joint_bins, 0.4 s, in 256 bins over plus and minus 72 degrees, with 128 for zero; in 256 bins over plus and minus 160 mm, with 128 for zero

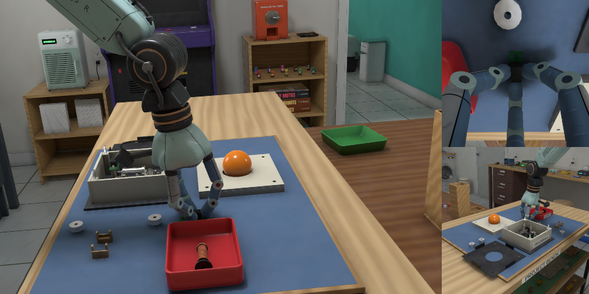R joints 12 38 87 6 38 -75, 568 -113 27, 14 0 -99, 50 86 7, 14, tips 0 -14 147, 14 8 147, -12 7 147. Torso joints 256. Base. Camera 583 -799 388, 4 94 -35, 100 -7 -6

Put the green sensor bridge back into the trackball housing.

128 123 128 127 133 129 0 128 131 127 125 126 127 131 126 127 128 128 128 128
